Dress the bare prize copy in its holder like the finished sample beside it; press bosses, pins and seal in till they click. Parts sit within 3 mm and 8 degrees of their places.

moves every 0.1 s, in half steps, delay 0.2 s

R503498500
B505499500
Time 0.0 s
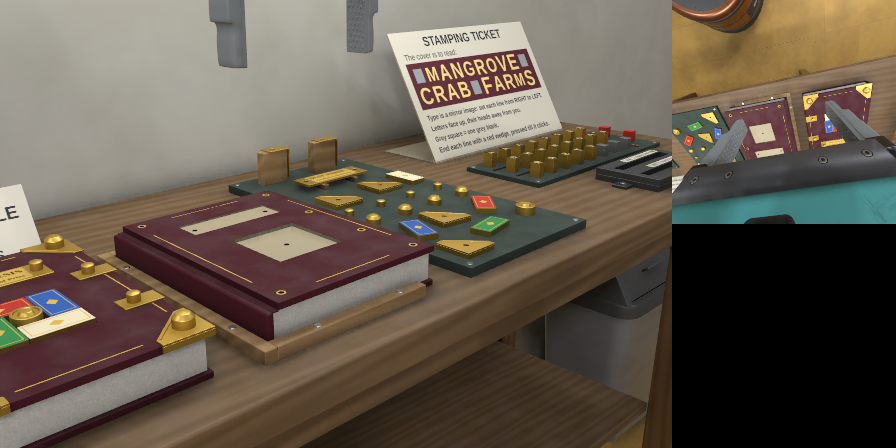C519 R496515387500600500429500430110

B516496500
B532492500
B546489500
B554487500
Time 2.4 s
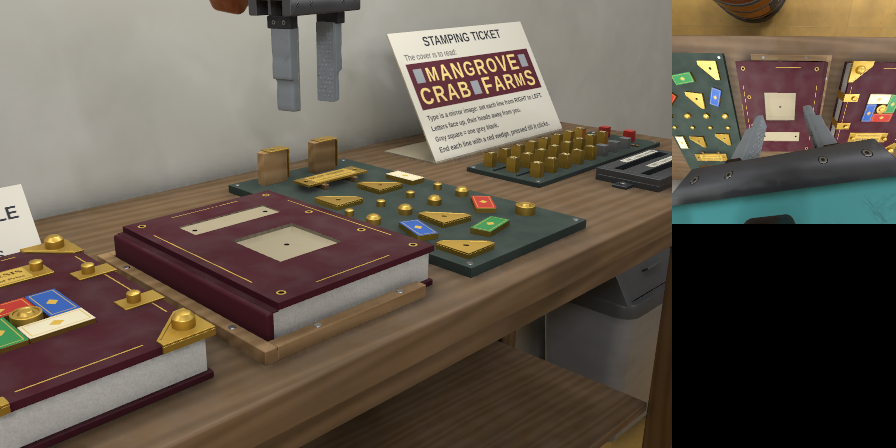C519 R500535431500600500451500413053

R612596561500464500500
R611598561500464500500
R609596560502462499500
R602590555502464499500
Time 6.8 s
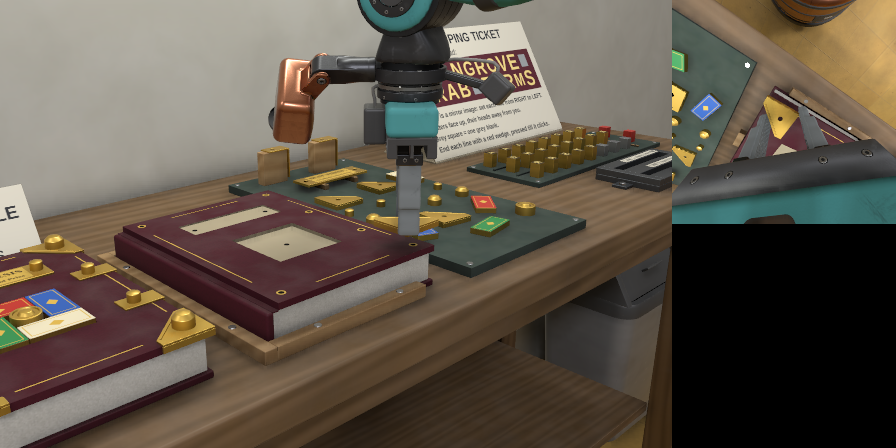C519 R515562430500600501497501400041

R402500402
R412506412
R435514433
R455518453
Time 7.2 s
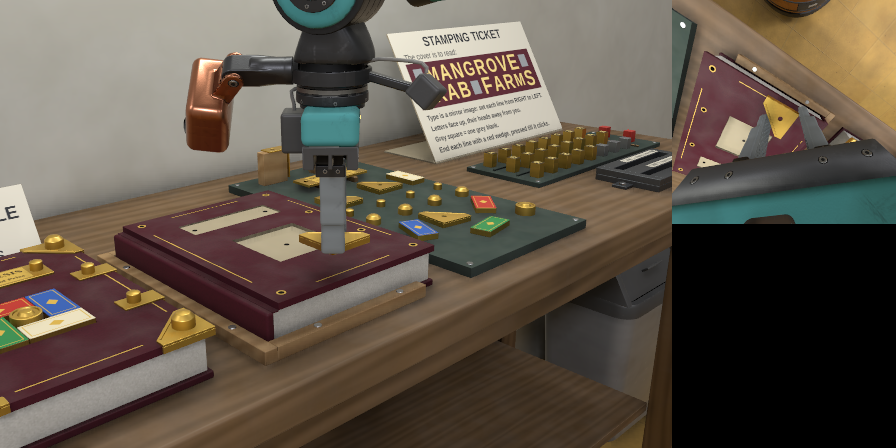C519 R497561412500600501498501400041

R477516476
hold
R500500498
hold
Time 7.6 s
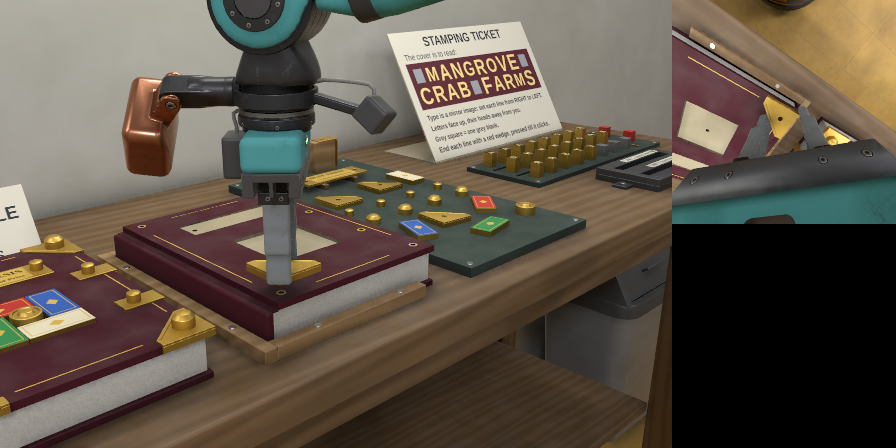C519 R489564404500600501497501400041

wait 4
R504496502
hold
hold
hold
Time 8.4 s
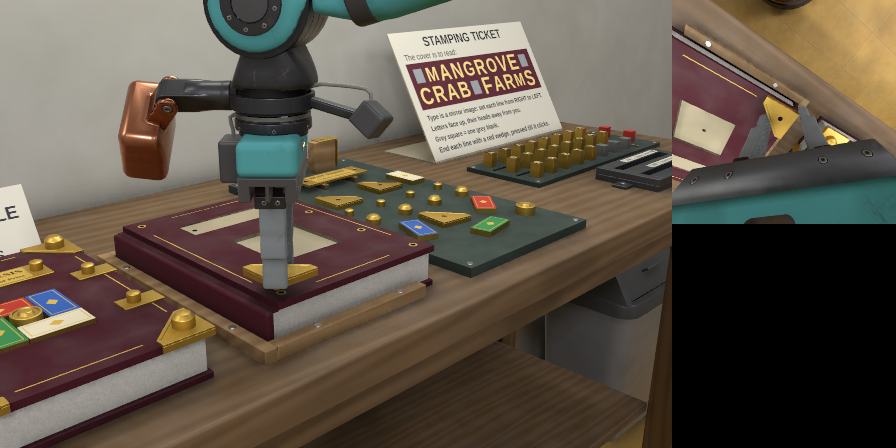C519 R489564404500600500497500400041

hold
R502508500
R502520500
R504526500
R504524500
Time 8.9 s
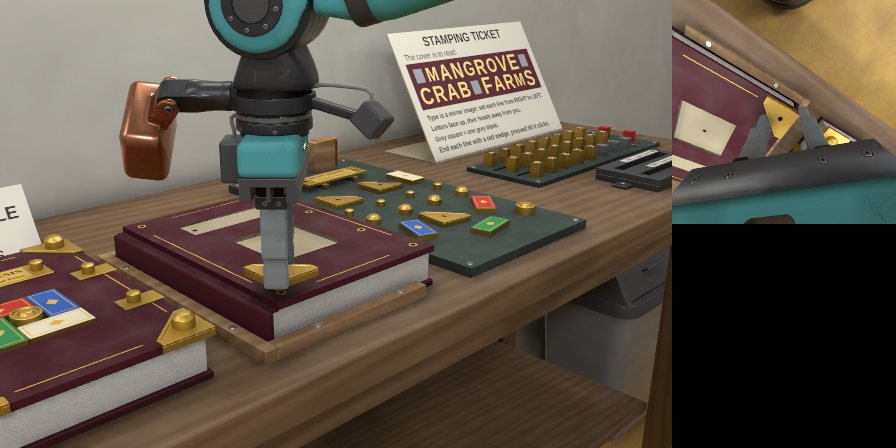C519 R489565404500600500497500400041

R502514502
R502506506
hold
hold
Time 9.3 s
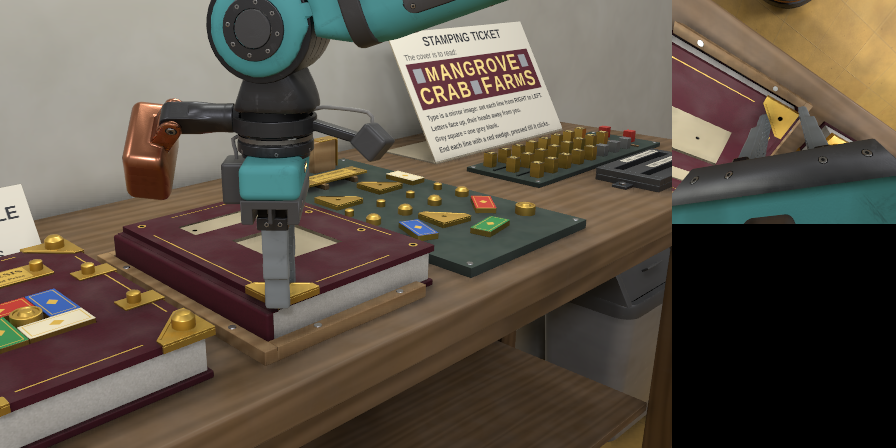C519 R489569405500600500497500400041

hold
R502498500500500500510
R502498500500500500509
hold
hold
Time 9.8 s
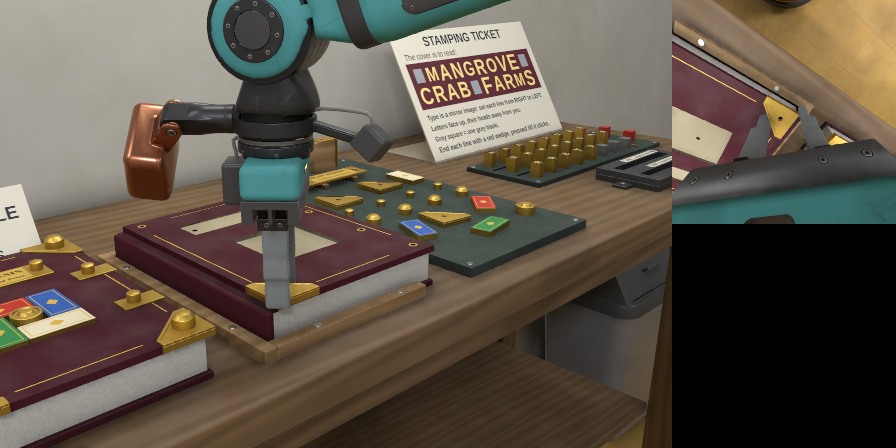C519 R489569405500600500497500400051

R502496500
R502486500
R504474504
R511466526
R521468555
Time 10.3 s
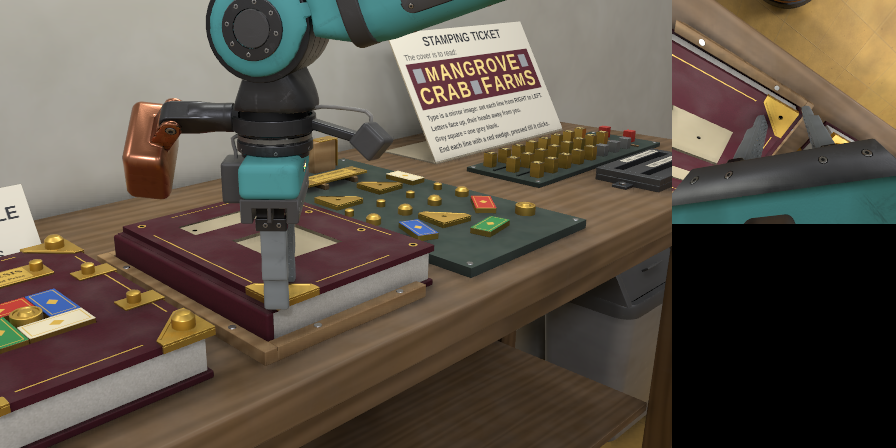C519 R489568405500600500497500400050

R532476593
R541484621
R548490641
R550496651500498500500
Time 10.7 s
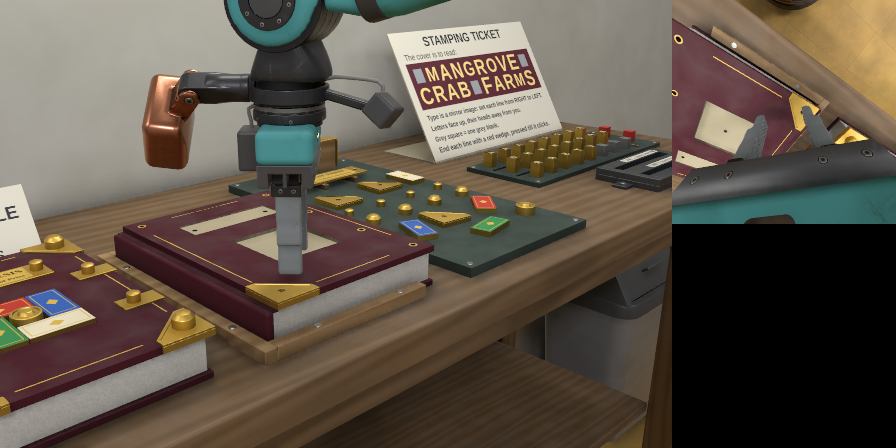C519 R493563418500600500497500400050

R552502657
R552506659
R553512659
R553516657502498500500
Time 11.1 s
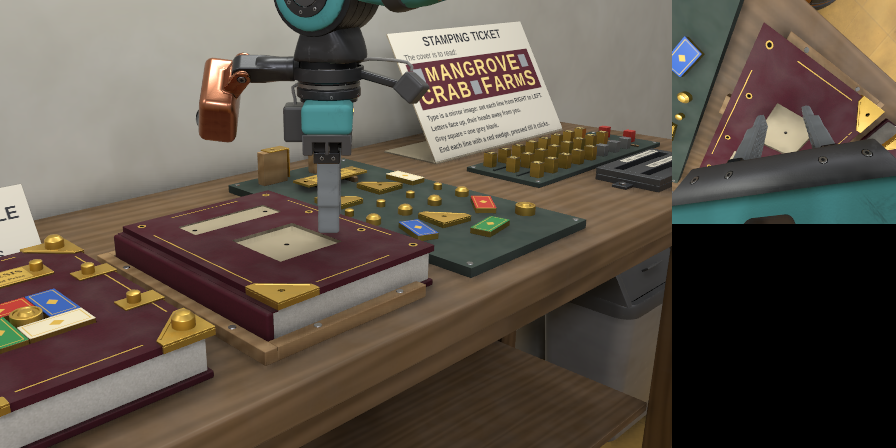C519 R502564445500600499498499400050

R549520645
R543522627
R532526595
R523528566
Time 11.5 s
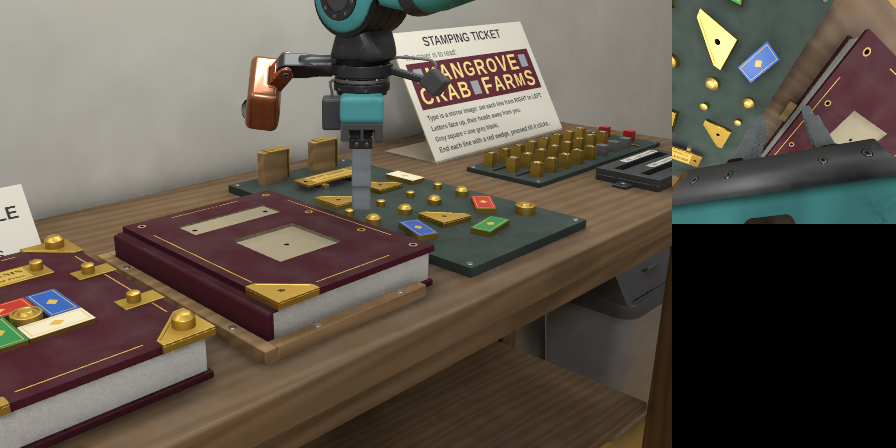C519 R510567470499600499499499400050

R513520534
R506508514
R502500502
hold
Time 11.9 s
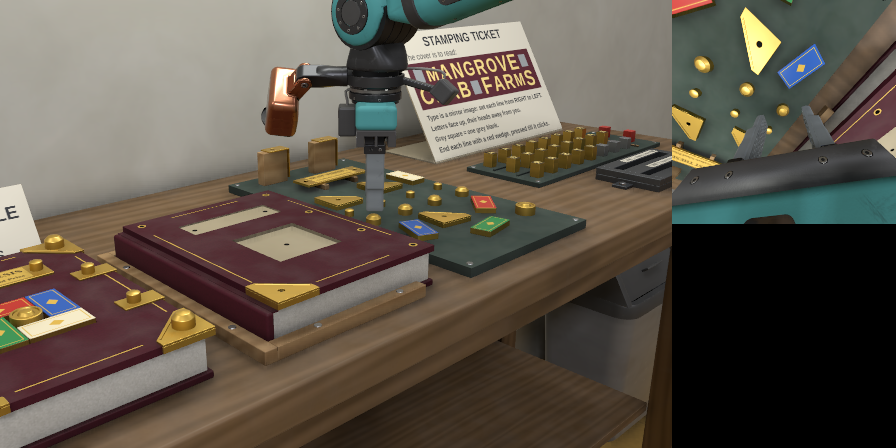C519 R513571479500600500499500400050

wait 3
R500498498
hold
hold
R500498498
hold
hold
R502514498500498500482
R502528498
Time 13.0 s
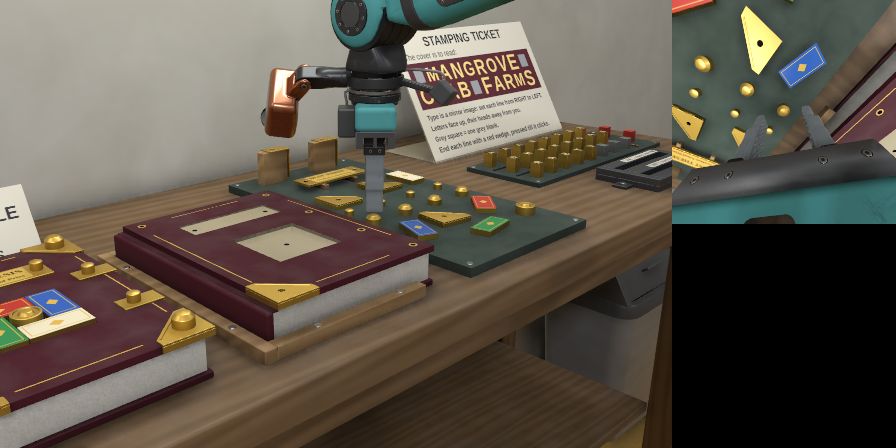C519 R512571479500600500499500400050

R502534500
R502526500
R502514500
hold
